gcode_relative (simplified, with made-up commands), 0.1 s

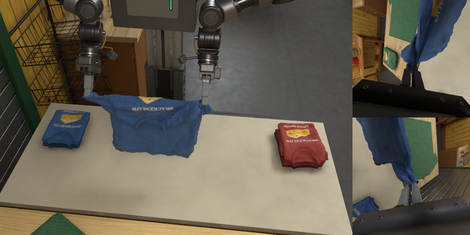R 580 -138 439, 64 2 -77, 77 4 64, 5. L 564 258 439, 64 2 -77, -76 -3 -64, 5. Base. Camera 1445 298 1205, -71 -11 -69, -15 99 0

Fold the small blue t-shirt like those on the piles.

T1 G91 G1 X4.3 Y0.3 Z-6.2 A0.0 B0.0 C0.0 S6.9
T2 G91 G1 X4.2 Y-0.1 Z-5.6 A0.1 B0.3 C0.0 S0.0
